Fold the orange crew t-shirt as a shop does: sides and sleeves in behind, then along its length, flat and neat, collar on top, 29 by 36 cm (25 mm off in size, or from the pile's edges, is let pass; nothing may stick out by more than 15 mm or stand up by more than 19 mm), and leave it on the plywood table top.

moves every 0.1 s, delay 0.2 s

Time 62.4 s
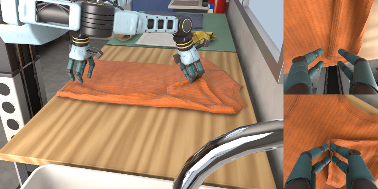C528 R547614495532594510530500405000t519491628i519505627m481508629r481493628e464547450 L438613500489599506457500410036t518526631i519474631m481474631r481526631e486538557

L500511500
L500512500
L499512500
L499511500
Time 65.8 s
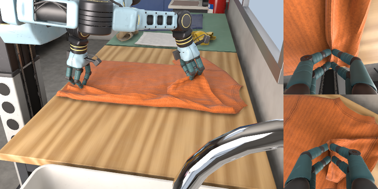C528 R546608492534594509526500404000t519491628i519505627m481508629r481493628e463544445 L435618496486599506460500408000t519510629i519493628m481495627r481505627e484542552

R496480488500505499500 L492490496501497503500
R496480487500505499500 L492490495501496503500
R496481486500505500500 L492490494501496503500
R496482484500505499500 L492491494501496502500
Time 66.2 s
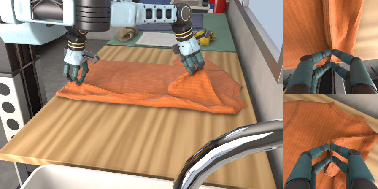C528 R545601488535593508522500402000t519491628i519505627m481508629r481493628e462540440 L433614495483598507463500407000t518510629i519493628m481495627r481505627e484542551

R495483483500506499500 L491492493500496502500
R495484482500506499500 L490493493500496502500
R495485482500507499500 L491494492500495502500
R495486483500507499500 L491494492501495502500i500530478
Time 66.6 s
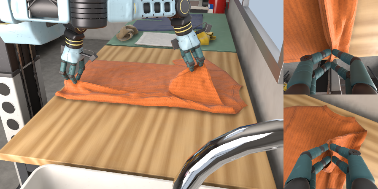C528 R544596483536593506516500401000t519491628i519505627m481508629r481493628e461537436 L430612493481598507467500406000t518510629i519493628m481495627r481505627e483542550

R496487483500506499500 L491494492500496502500
R496488483500506499500 L492495492500496502500
R496489484500506500500 L493496493500496502500
R496490486500506500500 L493497494
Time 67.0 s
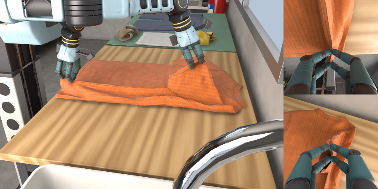C528 R542591476538592503508500400000t519491629i519505627m481508629r481493628e458535431 L427609490478597507473500404000t518510629i519493628m481495627r481505627e482542547

R496491488500505499500 L493497495500497501500
R497492490500504499500 L494497495500497501500
R497495493
hold
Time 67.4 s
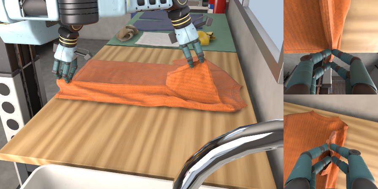C528 R541587470539592500501500400000t519491629i519505627m481508629r481493628e456533427 L424608487476597506477500403000t518510629i519493628m481495627r481505627e481543545

R499499500
hold
hold
hold
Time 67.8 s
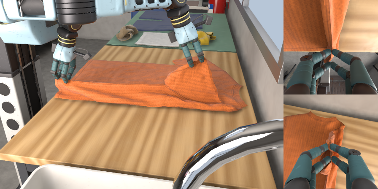C528 R541587468539592500499500400000t519491629i519505627m481508629r481493628e456532426 L424608486475597506478500402000t518510629i519493628m481495627r481505627e481543544

hold
R499499502
R499499503 L499499502
hold
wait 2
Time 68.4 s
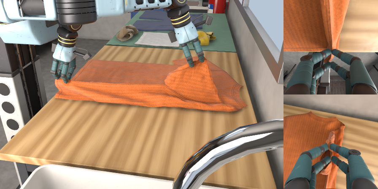C528 R541587469539592500499500400000t519491629i519505627m481508629r481493628e456532426 L424608486475597506478500402000t518510629i519493628m481495627r481505627e481543545

R499502504500499500500 L499501502
R500504508500498501500 L500501504
R501507511500497501500 L500502506
R501508513500496501500 L501502507500500499500
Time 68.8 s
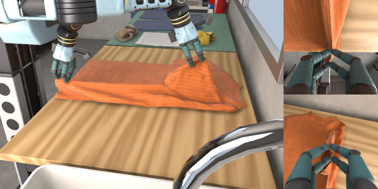C528 R541587470539592500500500400000t519491629i519505627m481508629r481493628e456533427 L424608486475597506478500402000t518510629i519493628m481495627r481505627e481543545

R502509515500495501500 L501503507
R502510516499494501500 L501503507
R502511517499494502500 L500504508500500499500
R502512517500494502500 L501504509
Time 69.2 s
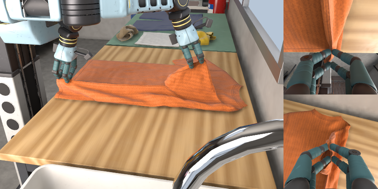C528 R542591475537593502506500400000t519491628i519505627m481508629r481493628e458535430 L425609489476597506478500402000t518510629i519493628m481495627r481505627e482543546

R502513518500494502500 L501504509500500499500
R502514518500494502500 L501504509500500499500
R502515518499494502500 L501505508500500498500
R502516518499494502500 L501506508
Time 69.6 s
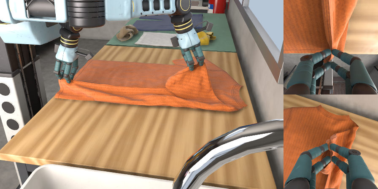C528 R543596480534594505513500401000t519491628i519505627m481508629r481493628e461537436 L425610491477597506478500402000t518510629i519493628m481495627r481505627e483543548

R503516517500494502500 L501506508
R502517516500494502500 L501506508499500499500
R502518515500494501500 L501506507499500499500
R502518515499495501500 L500507506
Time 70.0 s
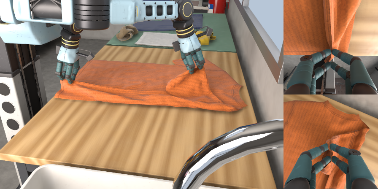C528 R545602486531595507520500402000t519491628i519505627m481508629r481493628e463541442 L426613494478597505478500402000t518510629i519493628m481495627r481505627e483543550

R502518514499495502500 L500507506500500498500
R502517512499495502500 L500507505
R501517511499496502500 L500507505
R501516511499496501500 L500507505500500499500
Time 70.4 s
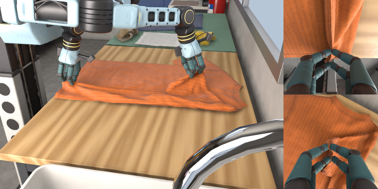C528 R546608491528596508527500404000t519491628i519505627m481508629r481493628e464544450 L427615496480598505478500402000t518510629i519493628m481495627r481505627e484543551

R501515510499496501500 L500507504
R501514509500497501500 L500506504500500499500
R501512508500497501500 L500505503
R500511507 L500504503499500499500
